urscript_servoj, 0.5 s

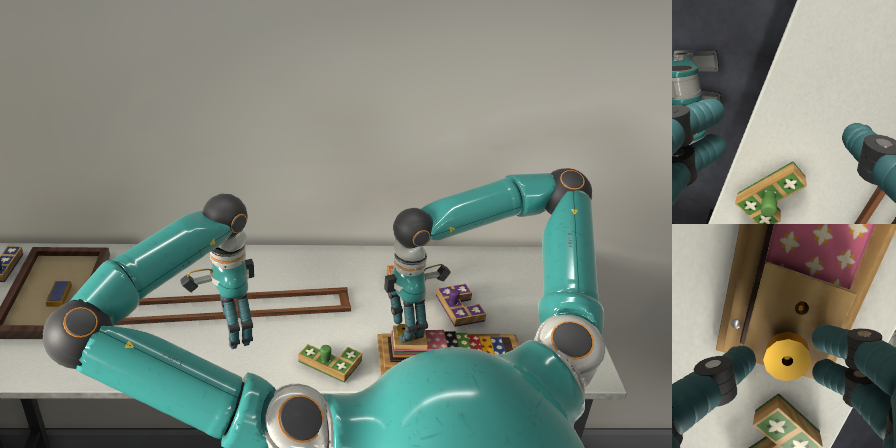R joints 140 64 -85 127 -69 82 90, 389 -87 78, 0 0 -100, -100 -1 0, 33, tips 0 -26 145, 12 24 146, -12 25 147. L joints 152 91 -92 121 -61 95 62, 416 243 157, 0 0 -100, 100 1 0, 69, tips 0 43 145, 12 -42 147, -12 -42 146. Torso joints 292. Base. Camera -578 433 1063, 77 -30 -57, -35 -94 2
servoj([2.4519, 1.1228, -1.4888, 2.2084, -1.2092, 1.4385, 1.5718]) # right
rq_move(189) # right
set_thumb([0.000, -0.026, 0.145]) # right
set_index([0.012, 0.024, 0.146]) # right
set_middle([-0.012, 0.025, 0.147]) # right
servoj([2.6442, 1.5920, -1.6067, 2.1187, -1.0713, 1.6612, 1.0837]) # left
rq_move(116) # left
set_thumb([0.000, 0.043, 0.145]) # left
set_index([0.012, -0.042, 0.147]) # left
set_middle([-0.012, -0.042, 0.146]) # left
set_torso([0.292])
set_base([0.000, 0.000, 0.0000])

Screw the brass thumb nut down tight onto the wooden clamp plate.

servoj([2.3612, 1.1107, -1.3771, 2.2152, -1.2434, 1.5032, 0.4916]) # right
rq_move(188) # right
servoj([2.6435, 1.5916, -1.6073, 2.1195, -1.0716, 1.6605, 1.0843]) # left
rq_move(115) # left
set_base([0.000, 0.000, -0.0001])
